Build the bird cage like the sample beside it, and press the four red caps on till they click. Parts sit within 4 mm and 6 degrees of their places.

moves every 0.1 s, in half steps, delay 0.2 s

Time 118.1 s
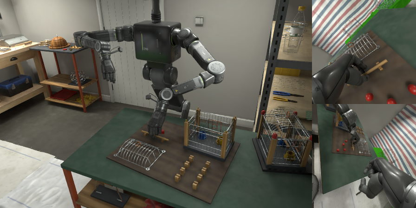C528 R427631576500600500535500406004t517533606i518561608m506543574r490540566l478539559e366582658 L487680507500600499553501585006t515465625i525444627m506443626r490460566l479461560e574612553

Lt502486495i498507497m500504497r500500497l500500497
Lr500500497l501500497
Li499504498m500503498r500500497l501500497
Lt500495499r500500497
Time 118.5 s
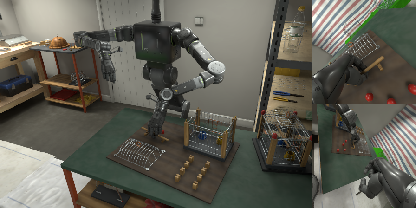C528 R427631576500600500535500406004t517533606i518561608m506543574r490540566l478539559e366582658 L488680507500600499553500585000t516458622i523449625m506446624r490460564l479461558e574612553

L501490502m500502500r500500497l500500498
L501478502t500503502i500501501m500501502r500500504l500500504
L501456502t500501502
L501430502t500500501m500502501
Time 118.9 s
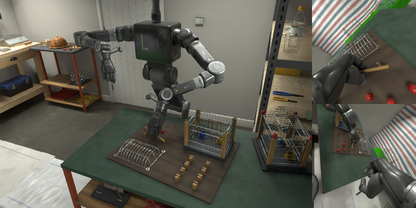C528 R427631576500600500535500406004t517533606i518561608m506543574r490540566l478539559e366582658 L488680507500600499553500585000t515457623i523448625m506447624r490460561l479461555e574612553

L504406500i500502499m500501500
L510390498t501494497i499505498m500503498r500500499l500500499
L524386494t501490496i499506498m499504498r500500497l500500497
L541388489t501490496m499504498
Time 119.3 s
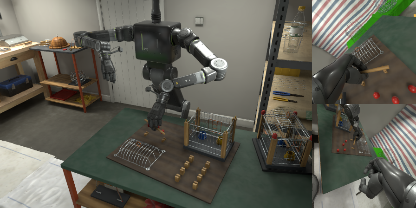C528 R427631576500600500535500406004t517533606i518561608m506543574r490540566l478539559e366582658 L488668507500600499553501584000t515459624i524448626m506448625r490460566l479461559e576608552

L562400483r500500497l501499497
L582418479r500500497
L596436475l501499498
L605452471r500500497l500500498
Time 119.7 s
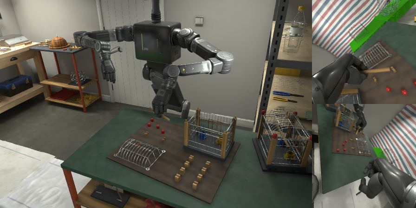C528 R427631576500600500535500406004t517533606i518561608m506543574r490540566l478539559e366582658 L497646504500600499553501585000t515457623i524450625m506450624r490460562l479460556e583599553

L612462468l500500498
L614470467r500499497l500500498
L614474467502500499500l500499498
L616474467
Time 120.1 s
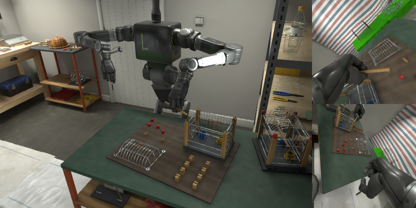C528 R427631576500600500535500406004t517533606i518561608m506543574r490540566l478539559e366582658 L517637498500600499554501584000t515457623i524450625m506450624r490460559l479460553e596590560

L614482467r500499499l500499499
L611498469i498506498l500499499
L600522474r499499499
L584548478r499499499
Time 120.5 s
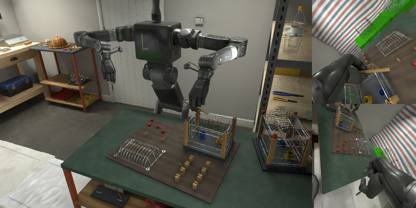C528 R427631576500600500535500406004t517533606i518561608m506543574r490540566l478539559e366582658 L540634491500600500553500584000t515457623i524450625m506450624r490459557l478459552e604583569

L558570484499500498500
L533580491r500499499
L514570496
L503550501t502491497
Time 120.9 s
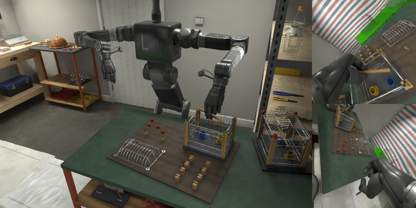C528 R427631576500600500535500406004t517533606i518561608m506543574r490540566l478539559e366582658 L554642487500600500553500584000t515458623i524450626m506450624r490458556l478458551e607581572

L499528503
hold
hold
hold
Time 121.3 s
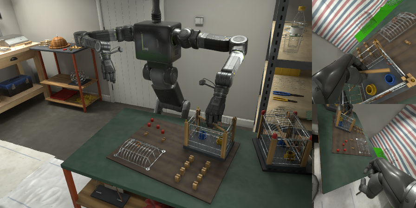C528 R427631576500600500535500406004t517533606i518561608m506543574r490540566l478539559e366582658 L556653486501600500553499584000t515458624i524450626m506450624r490457556l478458551e606583571

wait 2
L499498503500498500500
L499498503500494500500
L499500503501488502500
L499500503499484503500
L498500505501482502500
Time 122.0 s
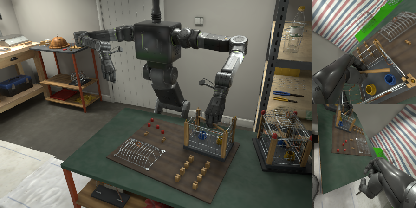C528 R427631576500600500535500406004t517533606i518561608m506543574r490540566l478539559e366582658 L556653486501600500553500585000t515458624i524450626m506450624r490457556l478458551e606583571

L498500505500482500500
L498502505500482500500
L498502505500482500500
L500502504501482502500
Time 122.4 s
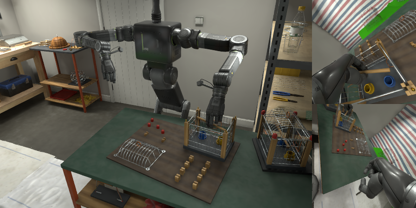C528 R427631576500600500535500406004t517533606i518561608m506543574r490540566l478539559e366582658 L556654486500600500544500590000t515458624i524450626m506450624r490457556l478458551e606583571

L499502503501482502500
L499502503500482500500
L497502503500482500500
L497500503500482500500i498506497
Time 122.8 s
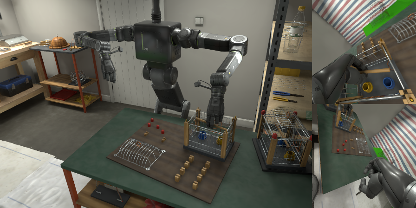C528 R427631576500600500535500406004t517533606i518561608m506543574r490540566l478539559e366582658 L556655487499600501531500595000t515458624i524450626m506450624r490457556l478458551e606583572

L497500503499484503500
L497500503498488501500
L500500504500490500500t501491497
hold
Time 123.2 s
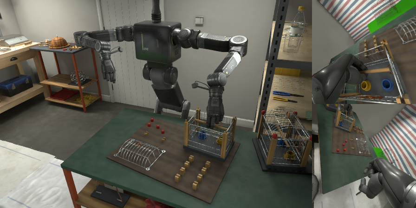C528 R427631576500600500535500406004t517533606i518561608m506543574r490540566l478539559e366582658 L555655487498600500519500598000t515458623i523450625m506450624r490457556l478458551e606583571

hold
hold
hold
hold
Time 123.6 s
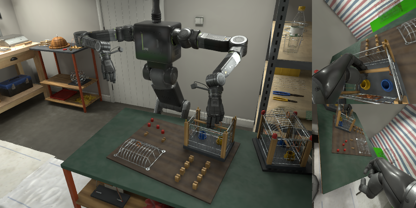C528 R427631576500600500535500406004t517533606i518561608m506543574r490540566l478539559e366582658 L555656487498600500515500599000t515457623i523450625m506450624r490457556l478458551e606583571

L497498503
hold
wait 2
L499506503500502500500
L499514503500504500500
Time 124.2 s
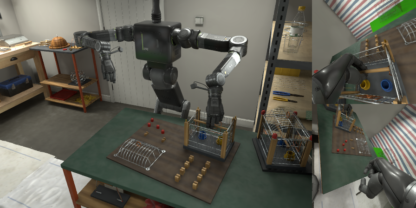C528 R427631576500600500535500406004t517533606i518561608m506543574r490540566l478539559e366582658 L555656487498600500515500599000t515457623i523450625m506450624r490457556l478458551e606583571

L499520503
L499518503
L499518503
L499514503
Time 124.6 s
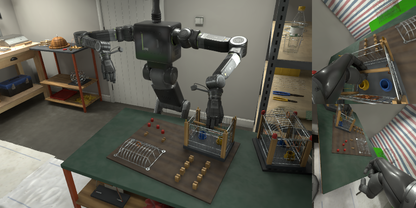C528 R427631576500600500535500406004t517533606i518561608m506543574r490540566l478539559e366582658 L555658487498600500517500599000t515457623i523450625m506450624r490457556l478458551e606584571

L498510501
L498506501
hold
hold
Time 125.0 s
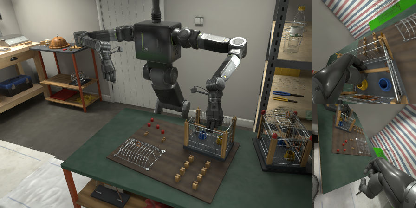C528 R427631576500600500535500406004t517533606i518561608m506543574r490540566l478539559e366582658 L555662487498600500517500599000t515457623i523450625m506450624r490457556l478458551e605585570

hold
Lt501493498i499504499
Lt500498499i500501499m500501499
Lt500501500i500500499m500499500
Lt500501500i500499500m500498500
Lt500502500i500498500m500498500
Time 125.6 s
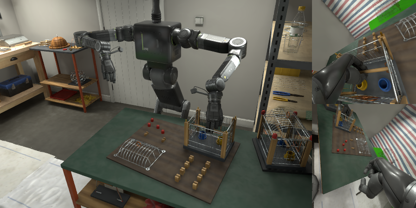C528 R427631576500600500535500406004t517533606i518561608m506543574r490540566l478539559e366582658 L555662487498600500517500599000t515458624i524450625m506450624r490457556l478458551e605585570

Lt500508500i500490501m500492500r500500503l501502503
Lt500514501i500487501m500486501r500501503l500501503
Lt500516501i500484501m500484501r500502507l501502505
Li500489500r500501503l500501503
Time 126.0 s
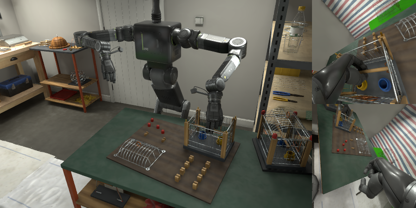C528 R427631576500600500535500406004t517533606i518561608m506543574r490540566l478539559e366582658 L555662487498600500517500599000t515461624i524446625m506446624r490457556l478458551e605585570

Lm501494500r500500502
Lr500500502l500500502
hold
Lr500500502
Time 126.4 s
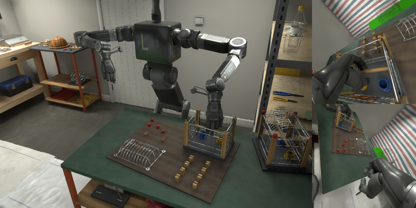C528 R427631576500600500535500406004t517533606i518561608m506543574r490540566l478539559e366582658 L555662487498600500517500599030t515476625i524430626m506430625r490459561l478460556e605585570

Lr500500502l500500502
L499496503r500500502
L499494503
L499490503r500501501l501501501
L499484503
L499476503
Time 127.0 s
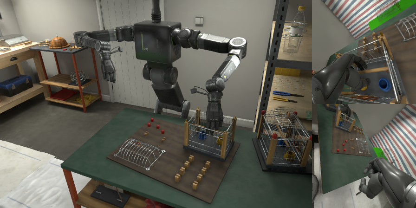C528 R427631576500600500535500406004t517533606i518561608m506543574r490540566l478539559e366582658 L555662487498600500517500599032t515477625i524430626m507430625r490459565l478460559e605585570

L499468503
L500460500
L501460502
L498460501
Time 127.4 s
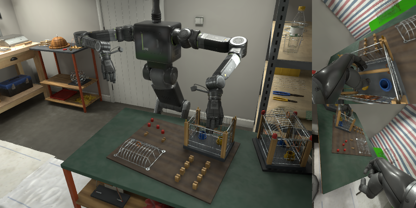C528 R427631576500600500535500406004t517533606i518561608m506543574r490540566l478539559e366582658 L555659488498600500517500599032t515477625i524430626m507430625r490460566l479461560e606584571

L488446503
L478428498498502501500
L457420496494506502500
L434430493493510503500
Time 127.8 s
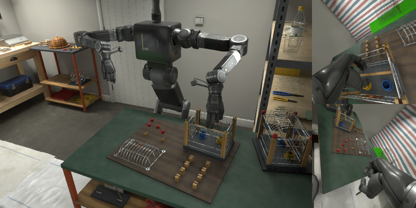C528 R427631576500600500535500406004t517533606i518561608m506543574r490540566l478539559e366582658 L555651487498600500517500599032t515477625i524430626m507430625r490460566l479461560e607582572

L407452491490512502500e475520467
L391474489488514503500e464526456
L384494488488514503500
L382504487488516503500
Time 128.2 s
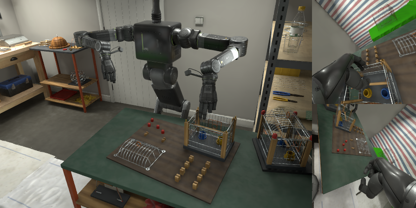C528 R427631576500600500535500406004t517533606i518561608m506543574r490540566l478539559e366582658 L543638486496600496522505597032t515477625i524430626m507429625r490460566l479461560e604583569

L382508487487516505500
L382508487487516505500
L382510488486516504500
L381508489486516504500
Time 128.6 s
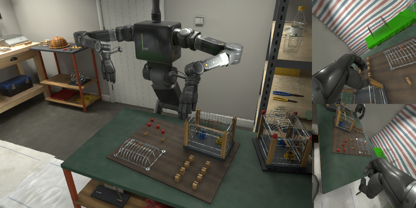C528 R427631576500600500535500406004t517533606i518561608m506543574r490540566l478539559e366582658 L520638483493599489532513594032t515477625i524430626m507429625r490460566l479461560e595590560

L381508489484514504500
L382510488487514505500e424532464
L385518489487514505500e422530468
L391528489486514504500
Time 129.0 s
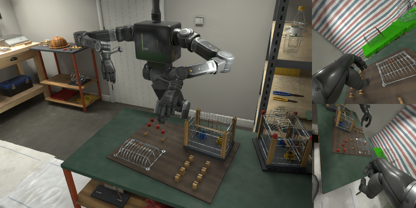C528 R427631576500600500535500406004t517533606i518561608m506543574r490540566l478539559e366582658 L498640480489598481541522589032t515477625i524430626m507429625r490460566l479461560e581598551

L406550492488512503500
L425566492490510502500
L451576497494508502500
L473574498496504502500
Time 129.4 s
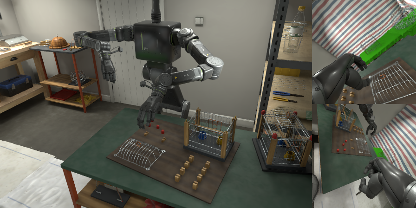C528 R427631576500600500535500406004t517533606i518561608m506543574r490540566l478539559e366582658 L476646477484596475548530583032t515477625i524430626m507429625r490460566l479461560e566605546

L490558502
L498538501
L501516502
hold
